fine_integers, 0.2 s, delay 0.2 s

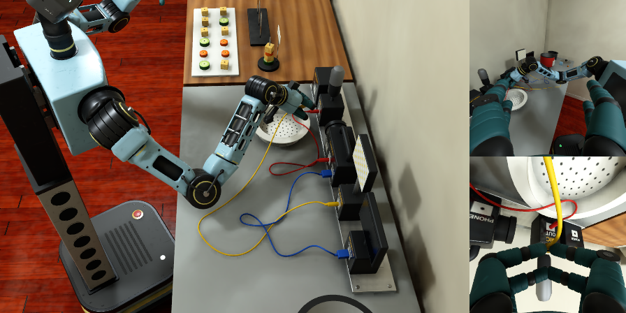R 626 -289 991, 76 3 -65, -4 100 0, 2, tips 19 -8 109, 19 10 108, -19 5 107, -19 -5 107. L 431 65 1239, -18 -96 -22, -98 16 11, 112, tips 19 66 131, 19 -66 131, -19 -66 131, -19 66 131. Base. Camera -92 -1047 1981, 34 54 -77, 85 -53 0
62613,-28895,99106,-486,22781,215,187,1855,-833,10854,1857,974,10844,-1857,467,10735,-1857,-479,10736,43122,6508,123871,12853,-13803,8991,11170,1860,6610,13104,1857,-6615,13100,-1857,-6615,13100,-1857,6614,13101,0,0,0

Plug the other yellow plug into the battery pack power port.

67612,-20940,97621,3595,22462,-1654,0,1855,566,9552,1857,-1128,8845,-1857,-1337,8933,-1857,1323,8934,43108,6580,123882,12849,-13806,8988,11170,1860,6612,13103,1857,-6615,13100,-1857,-6616,13100,-1857,6616,13100,2,2,0
